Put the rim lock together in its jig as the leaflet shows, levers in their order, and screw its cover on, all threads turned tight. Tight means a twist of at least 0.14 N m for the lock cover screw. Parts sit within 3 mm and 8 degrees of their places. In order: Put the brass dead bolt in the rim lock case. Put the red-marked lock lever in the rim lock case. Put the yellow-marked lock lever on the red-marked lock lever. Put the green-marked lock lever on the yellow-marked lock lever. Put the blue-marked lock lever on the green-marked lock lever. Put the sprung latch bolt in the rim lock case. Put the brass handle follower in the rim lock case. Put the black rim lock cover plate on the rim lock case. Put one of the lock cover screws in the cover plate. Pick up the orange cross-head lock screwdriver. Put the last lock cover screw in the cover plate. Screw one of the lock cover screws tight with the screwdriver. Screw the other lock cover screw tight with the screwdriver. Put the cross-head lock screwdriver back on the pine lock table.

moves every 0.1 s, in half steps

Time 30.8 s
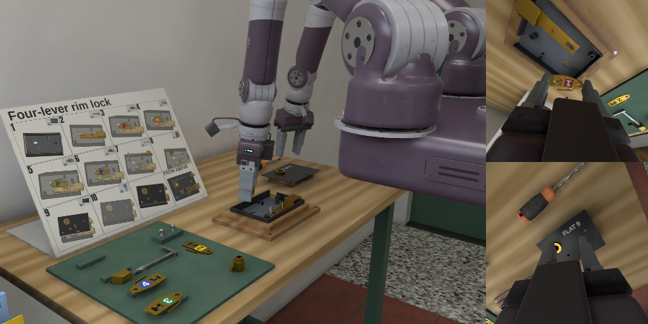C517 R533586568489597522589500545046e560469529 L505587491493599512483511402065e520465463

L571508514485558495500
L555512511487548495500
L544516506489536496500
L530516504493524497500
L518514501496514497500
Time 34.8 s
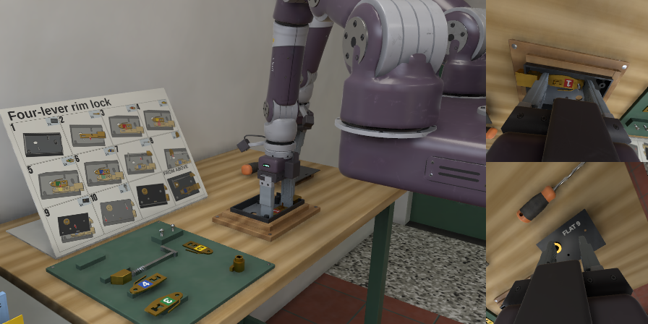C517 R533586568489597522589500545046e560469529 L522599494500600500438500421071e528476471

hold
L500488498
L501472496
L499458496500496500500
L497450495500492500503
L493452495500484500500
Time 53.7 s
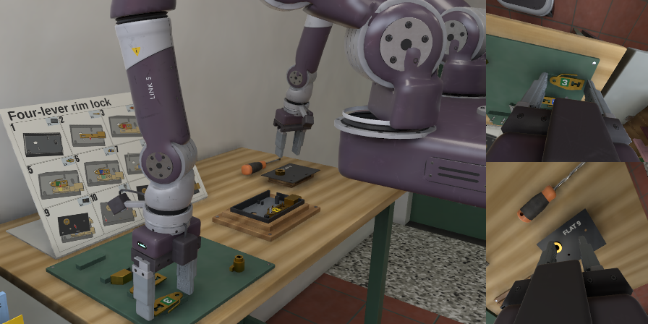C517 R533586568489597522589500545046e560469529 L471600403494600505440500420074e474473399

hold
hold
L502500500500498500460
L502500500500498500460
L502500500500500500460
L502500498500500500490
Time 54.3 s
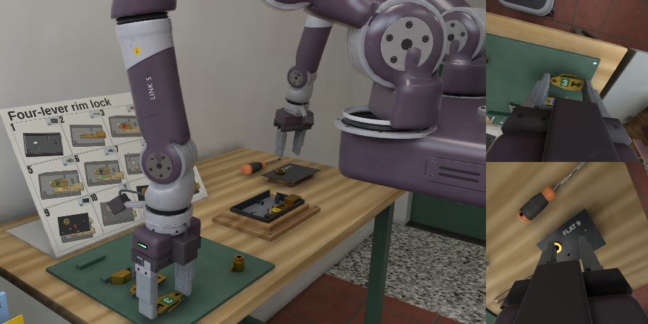C517 R533586568489597522589500545046e560469529 L471600403494600505440500420065e474473400

L502500498500500500490
L502500498500500500490
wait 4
L502486500
L502468500
L503454505500504502500
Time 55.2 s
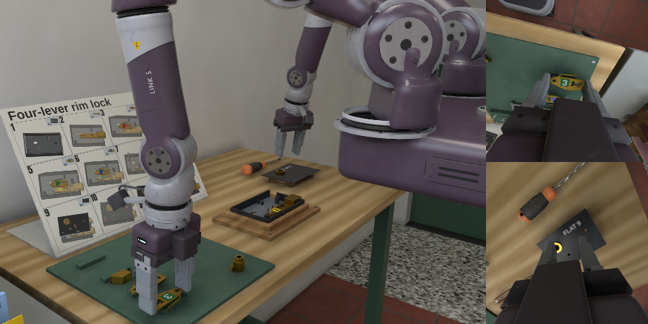C517 R533586568489597522589500545046e560469529 L471597403494600505440500420065e475470400

L504448513499510504500
L505454525499520506500
L509466538498530508500
L512482553500542510500
L514492566500550512500
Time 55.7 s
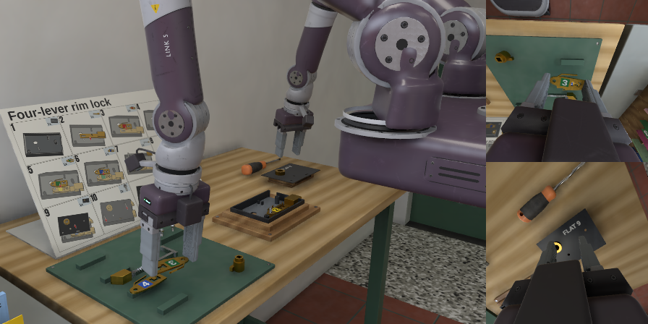C517 R533586568489597522589500545046e560469529 L473587412489599505424495435065e481460407

L519498573499558514500
L522500577499562516500
L523500580499564516500
L526498578497564516500
L526498576497566514500
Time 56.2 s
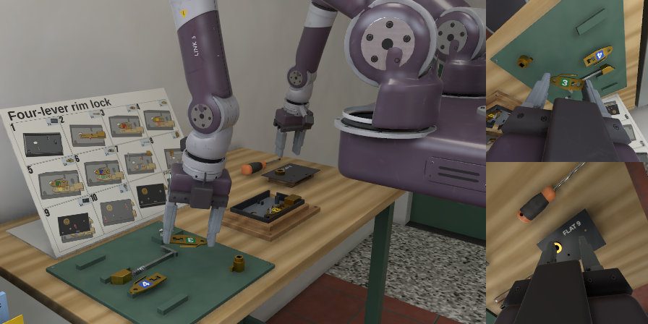C517 R533586568489597522589500545046e560469529 L478587432479597511403481486065e487462426

L528500575495566513500
L531500571496564511500
L531500571494564511500
L533500570494564509500
L534500568493564507500
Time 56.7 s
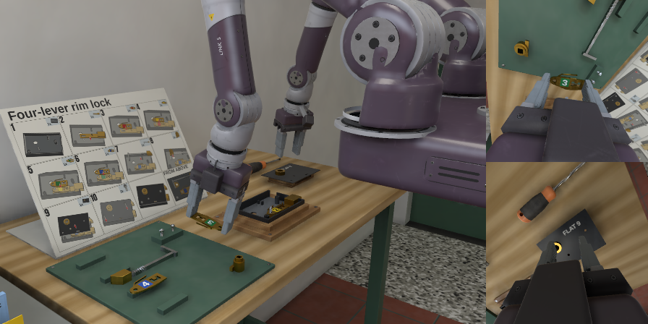C517 R533586568489597522589500545046e560469529 L486587452478596518414472543065e497463442

L537498564491564504500
L537498562491566504500
L539500560489566504500
L542500559487564502500
L544498557487564502500
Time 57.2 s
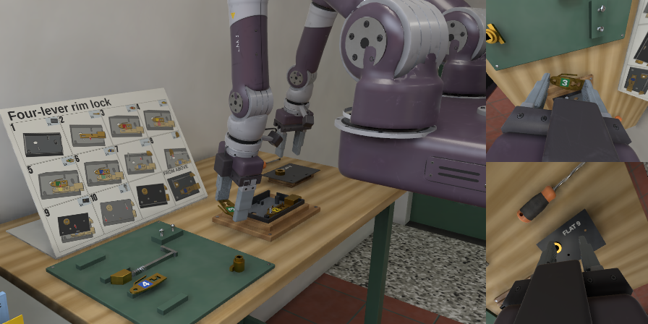C517 R533586568489597522589500545046e560469529 L497587469485597519456476586065e508462453

L544498557486564499500
L547500554484564499500
L547498552484566499500
L549498550482566497500
L550500548483564495500
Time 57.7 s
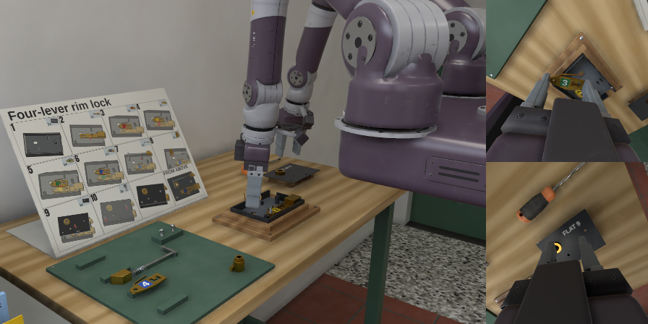C517 R533586568489597522589500545046e560469529 L509587484495599510513491599065e519463461

L551504544485560491500
L547508540488554490500
L539514530490546490500
L530518522494536491500
L522516514495524493500
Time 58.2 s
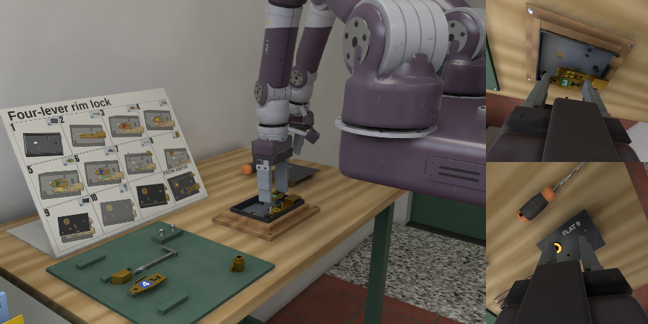C517 R533586568489597522589500545046e560469529 L520590494505600498557499582065e526469467

L513514507496514497500
L506508501
L502504498
L500500498502500500500
hold
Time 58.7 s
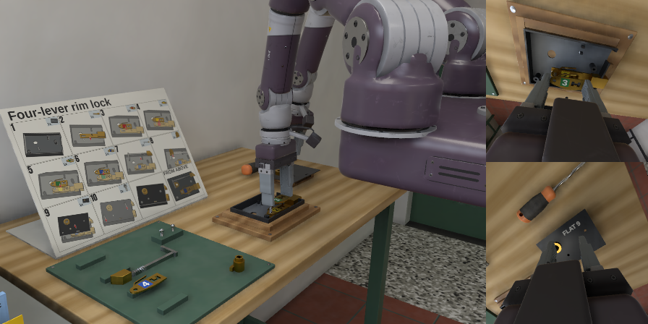C517 R533586568489597522589500545046e560469529 L522592495506600496562500579065e526472469

hold
hold
hold
hold
hold
L499498496
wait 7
L501500496
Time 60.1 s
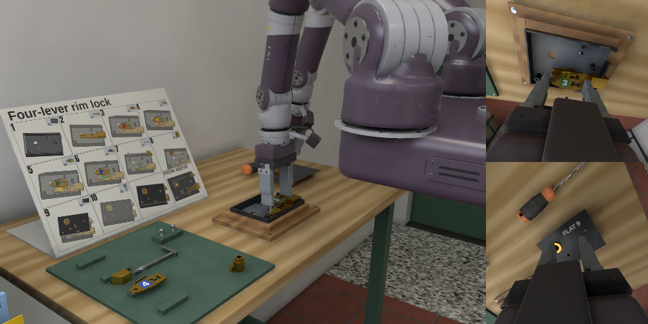C517 R533586568489597522589500545046e560469529 L522592495506600496562499579065e526472469

L501504496
L500508498
L500508498
L501510496
L501510496
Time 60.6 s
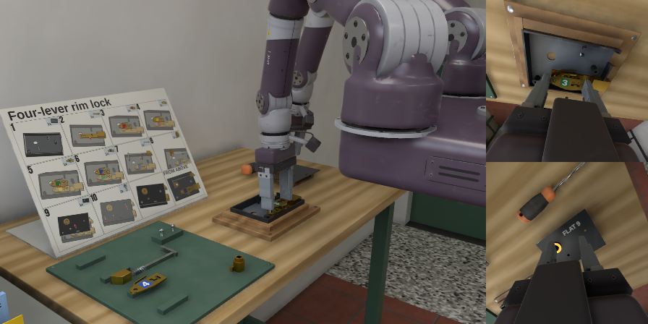C517 R533586568489597522589500545046e560469529 L522595495506600496562499579065e526474469

L500510498
L500510498
L500508498
L501506496
L501504496
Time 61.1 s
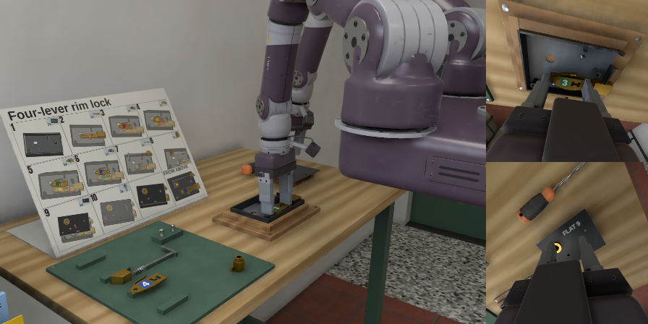C517 R533586568489597522589500545046e560469529 L522598495506600496562499579065e526476470

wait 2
L500498498
hold
L500498498500500500510
L500498498500500500506
hold
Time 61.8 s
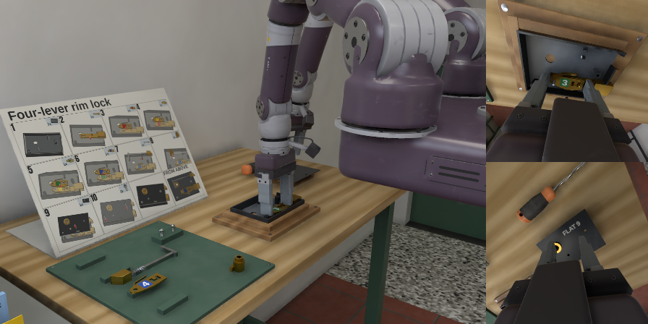C517 R533586568489597522589500545046e560469529 L522598495506600496562499579071e526477470

hold
L500490498
L500476498
L497462495
L491450492
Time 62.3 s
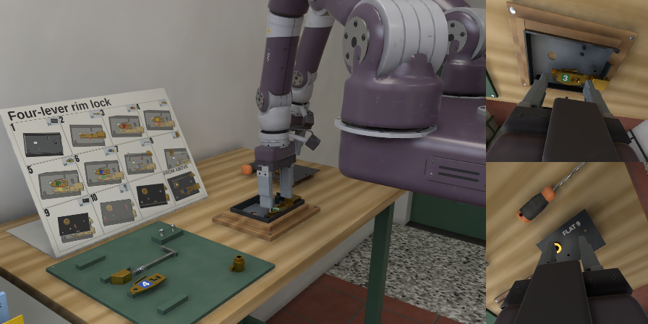C517 R533586568489597522589500545046e560469529 L522592494506600496562499579071e526473469

L480450486502500500503
L466460477
L451476468504500501500
L437490457506500501500
L429498448506500503500
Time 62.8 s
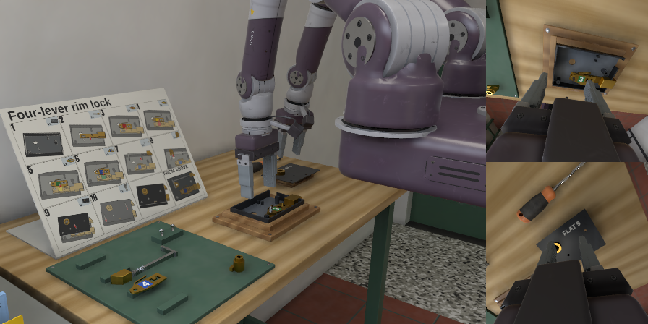C517 R533586568489597522589500545046e560469529 L509585487505600500562496579074e519464462

L424502441503500505500
L423502434503500505500
L426502429503500505500
L429502425503500507500
L433502422501500506500
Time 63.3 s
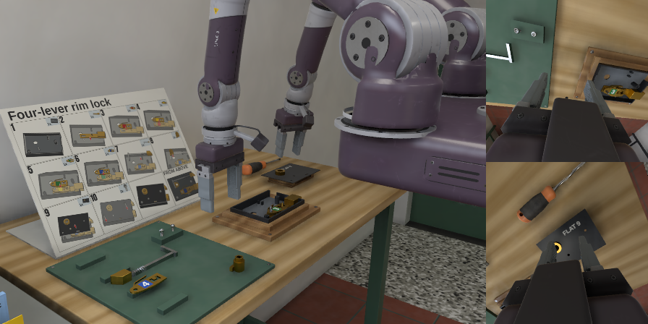C517 R533586568489597522589500545046e560469529 L489586469501600504562496578074e504463451

L436502419
Re498502498 L439502415499500504500e444498451
L444502410
L449502407497500504500
L451502403
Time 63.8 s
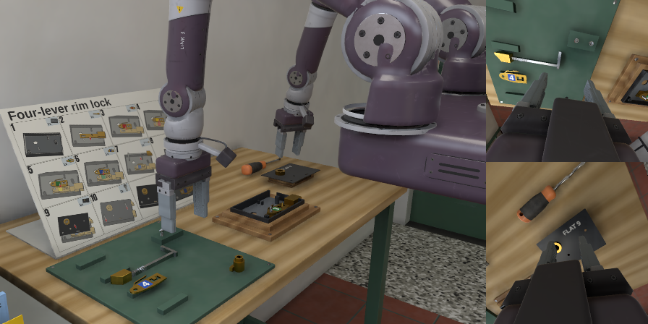C517 R533586568489597522589500545046e560469529 L473586447499600503562498578074e490462436

L456502400496500501500
L460506401
L467512404
L474516414496498499500
L479522429
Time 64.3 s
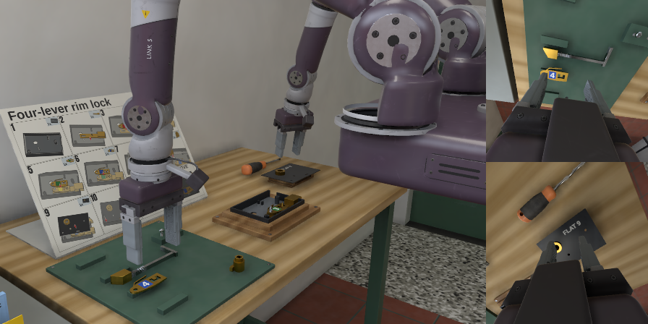C517 R533586568489597522589500545046e561469529 L463589422500600501562500579074e481464418

L485522448498500500500
L492520466
L496514481
L502508492
L502504498
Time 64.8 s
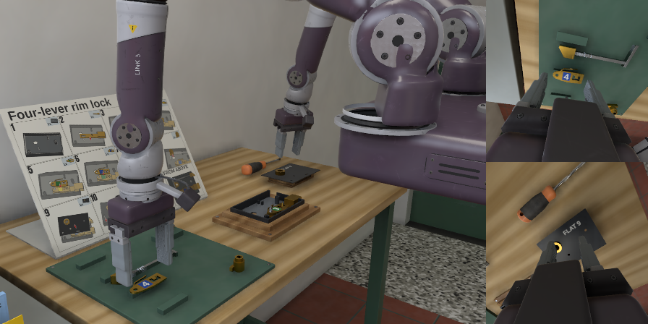C517 R533586568489597522589500545046e561469529 L462594416500600500562500579074e477469412

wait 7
L502498500
hold
hold
hold
hold
hold
hold
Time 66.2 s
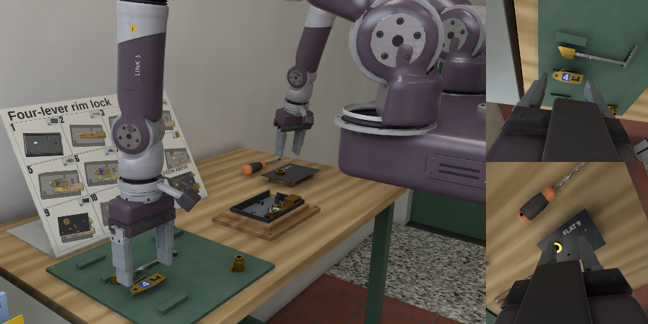C517 R533586568489597522589500545046e561469529 L462594416500600500562500579074e477469412

L504512501
L504524503
L502524500
L502516500
L502510498500500500500
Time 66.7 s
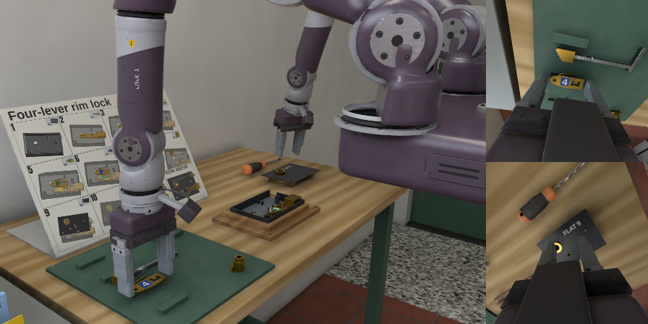C517 R533586568489597522589500545046e561469529 L462599417500600500562500579074e476473413

L502506498
hold
hold
L502498500500500500460
L502498500500500500460
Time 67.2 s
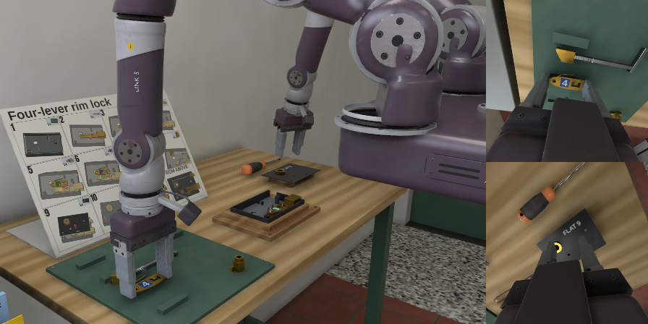C517 R533586568489597522589500545046e561469529 L462600416500600500562500579065e475474413

L502498500500500500460
L504498501500500500490
L504498501500500500490
L504498501500500500490
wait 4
L504482501
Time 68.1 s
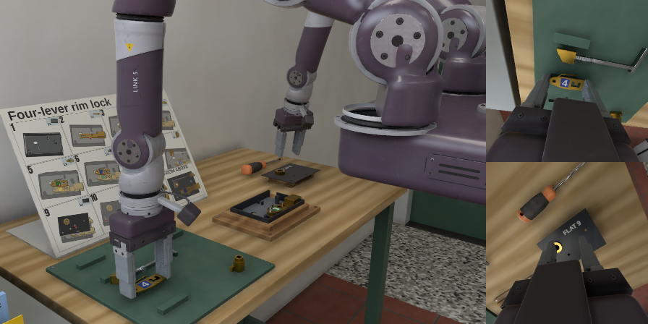C517 R533586568489597522589500545046e561469529 L462600416500600500562500579065e475474413

L504466503
L504452509
L507448518
L510454532
L515468550
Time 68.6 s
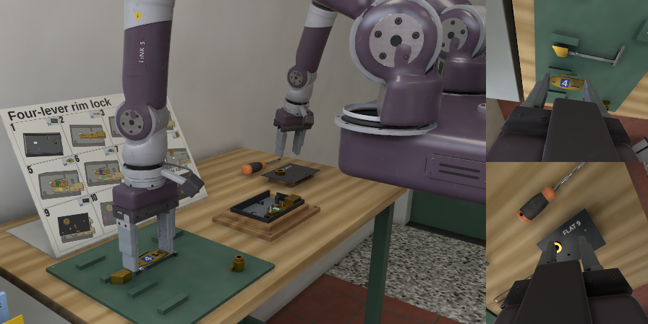C517 R533586568489597522589500545046e561469529 L463589421500600500562500579065e480464415

L524482568
L531494583502500502500
L537498593
L543500596504500503500
L549500595
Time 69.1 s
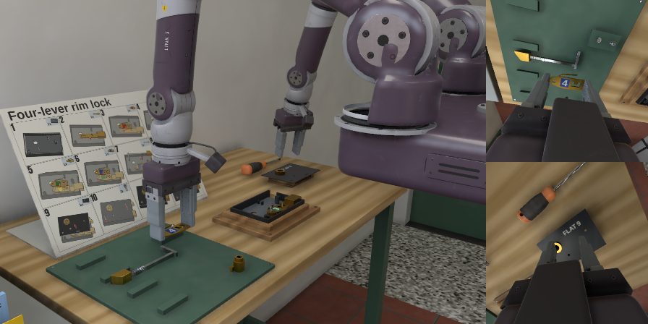C517 R533586568489597522589500545046e560469529 L471587443498600500561501579065e488462432

L553500594
L556500588
L559500585504502499500
L562500581
L567500578502500498500
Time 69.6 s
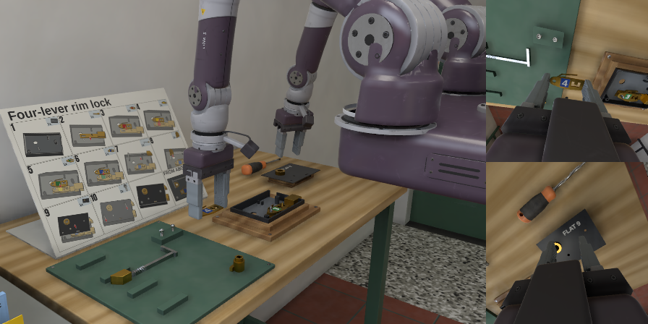C517 R533586568489597522589500545046e561469529 L486587466498600502562500578065e501463449

L569500574
L574500571
L577500566501500496500
L578500562
L577504555500500498500
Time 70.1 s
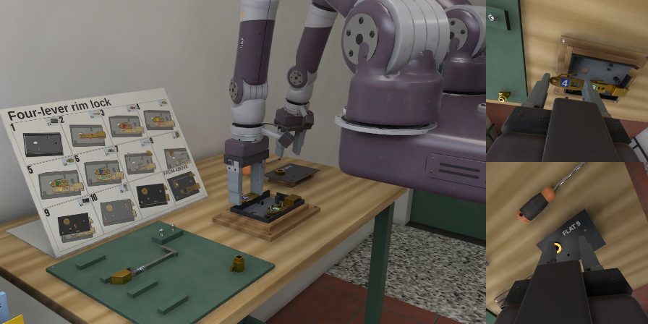C517 R533586568489597522589500545046e561469529 L506587485499600501562499579065e517465461

L573510547498500498500
L562516536
L550518526
L533518517
L520516510
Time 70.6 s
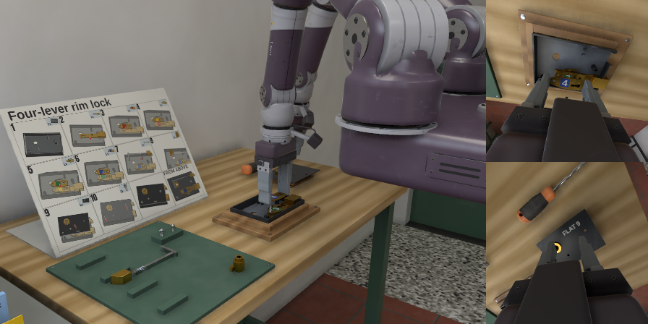C517 R533586568489597522589500545046e560469529 L521591494500600500562500579065e528470468

L510510502
L504504499
hold
hold
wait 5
L499498496
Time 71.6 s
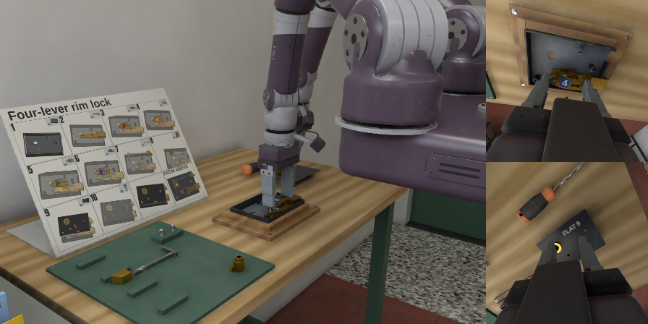C517 R533586568489597522589500545046e560469529 L522593495501600501562499579065e528471469

hold
hold
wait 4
L498500498
hold
L499502496
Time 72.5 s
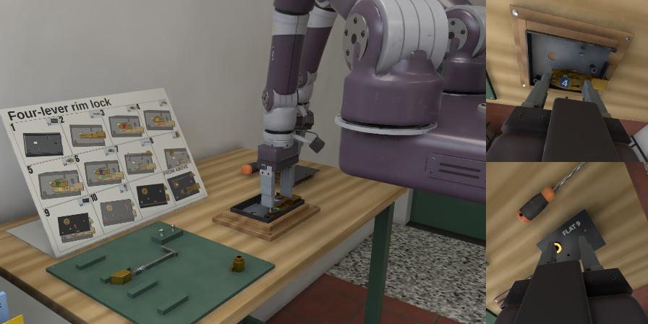C517 R533586568489597522589500545046e560469529 L522593495501600501562499579065e528471469

L501506496
L501510496
L500510498
L500510498
L500510498
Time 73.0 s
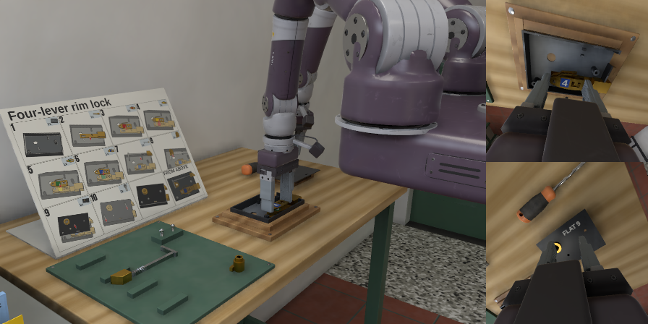C517 R533586568489597522589500545046e560469529 L522596495501600500562499579065e528474469

L500508498
L500506498
hold
hold
L501498496500500500510
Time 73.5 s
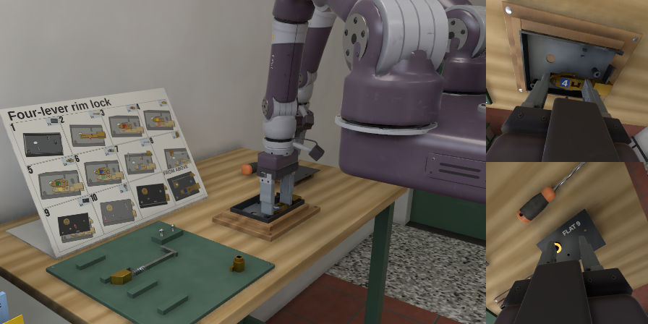C517 R533586568489597522589500545046e560469529 L522597495500600500562499579065e528475470

L501498496500500500506
hold
hold
hold
L500488498
L500474498
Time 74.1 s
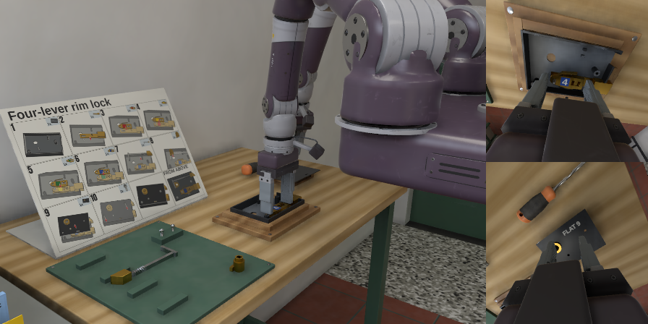C517 R533586568489597522589500545046e560469529 L522596495500600500562499579071e528474470

L496458497500496500500
L491448494502492500473
L482452488502484500500
L470464484502474500500
L457478480502462500500
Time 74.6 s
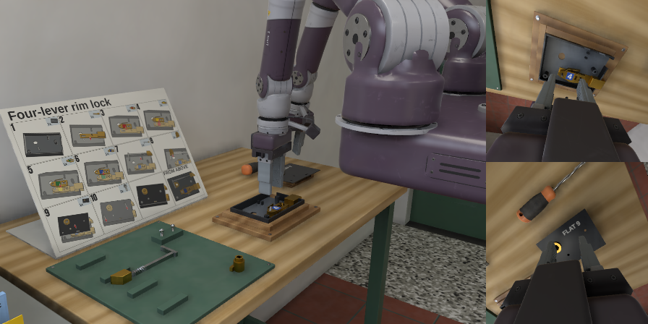C517 R533586568489597522589500545046e560469529 L517585493500600502549498587044e526465465

L448492474504452501500
L441498468506444501500
L436500461506438501500
L435500459506436501500
L435500457506436501500
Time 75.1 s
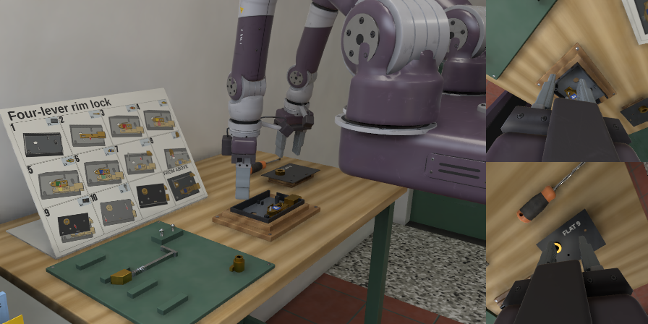C517 R533586568489597522589500545046e561469529 L500585484498600507497493600044e515463458

L437500457504436501500
L439500456504436501500
L442500452504436501500
L442500450504436501500
L445500449504436499500
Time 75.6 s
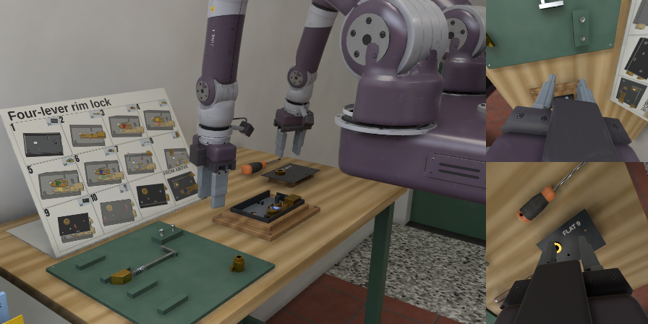C517 R533586568489597522589500545046e561469529 L484585472494599508441490580044e504463450

L445500449502436498500
L447500447502436498500
L450500444502436498500
L452500442502436498500
L454500442501436496500
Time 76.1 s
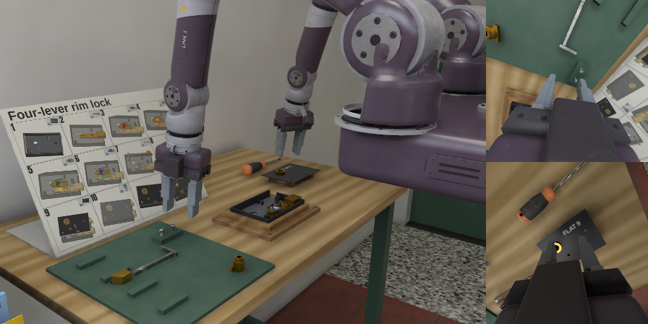C517 R533586568489597522589500545046e561469529 L470586458492599506406491532044e494463440

L454500440501436496500
L457500439501436496500
L459500435499436496500
L461500436499436496500
L462500434499436496500
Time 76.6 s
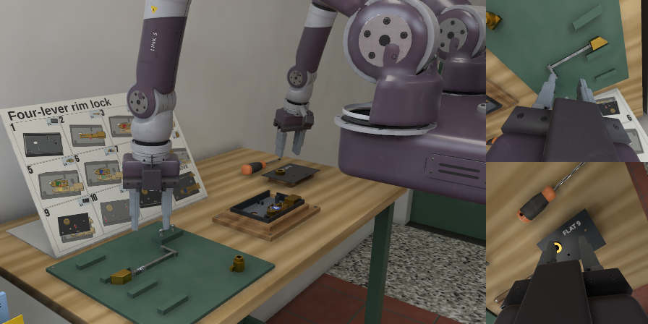C517 R533586568489597522589500545046e561469529 L458586442494600503404495473044e486464429

L464500432499436494500
L468504435499438494500
L473510438497444495500
L478514447496452497500
L484520456498462498500
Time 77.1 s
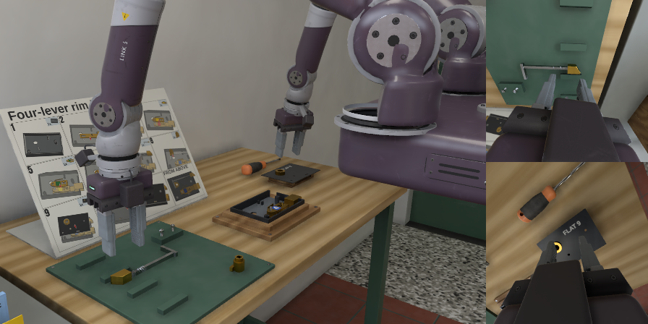C517 R533586568489597522589500545046e561469529 L451588427499600500427499432044e479468418

L490520469498474498500
L494518480498484500500
L498512489500492500500
L501506496
L500502498
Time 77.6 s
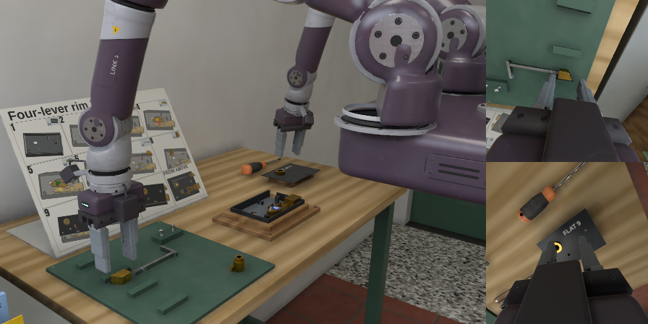C517 R533586568489597522589500545046e561469529 L449593422501600500438500422044e477472415

hold
L502498500
hold
hold
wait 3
L504498501
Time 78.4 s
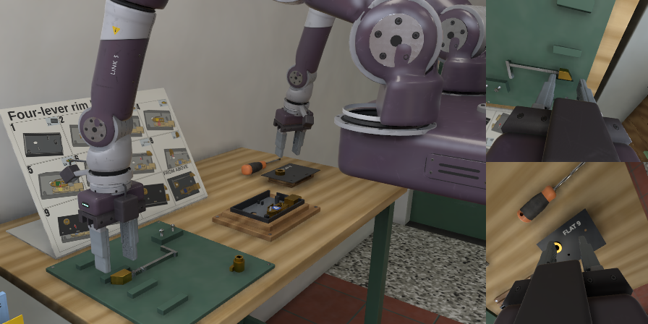C517 R533586568489597522589500545046e561469529 L449593422500600500438500422044e477472415

hold
hold
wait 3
L504512501
L506526501500498500500
L504526501
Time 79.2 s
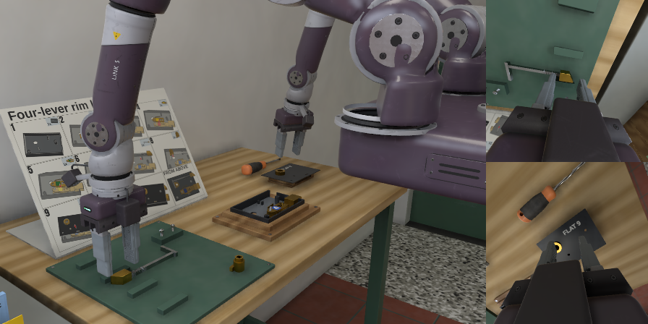C517 R533586568489597522589500545046e561469529 L449596423500600500438500421044e476475415

L504520499
L502512498
L502506498
L502500500500500502500
hold
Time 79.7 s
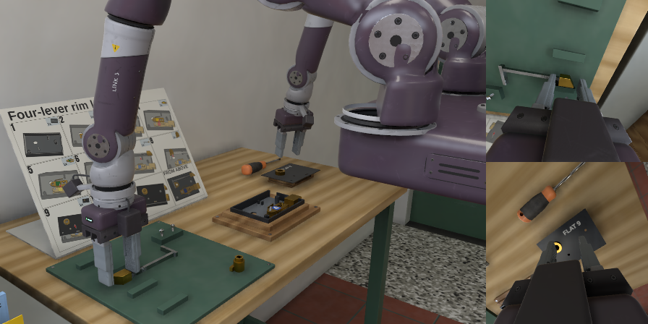C517 R533586568489597522589500545046e561469529 L449599423500600500438500421044e475477416

hold
L502498498500500500460
L502498498500500500460
L502498498500500500471
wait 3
L502484500
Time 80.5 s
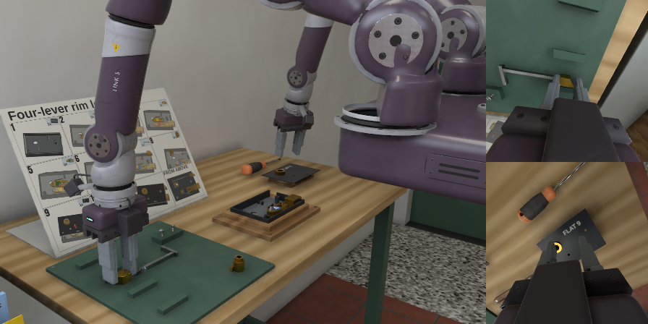C517 R533586568489597522589500545046e561469529 L450599423500600500438500421029e475477416

L502466500
L503452507500504500500
L506446513500510500500
L511452527502520502500
L517466540501530504500
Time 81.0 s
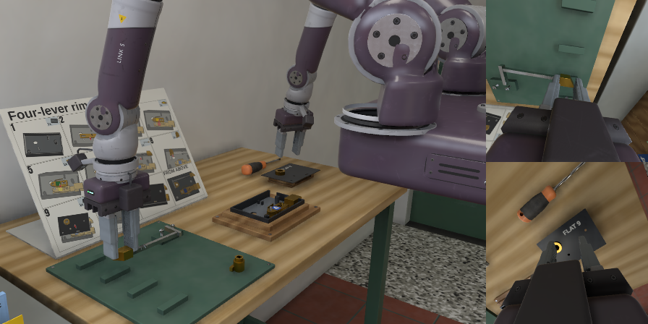C517 R533586568489597522589500545046e561469529 L450589425499600500434499425029e479468417

L522482557501540504500
L528492568501550506500
L532496577500558508500
L537498582500562508500
L539498583500564508500
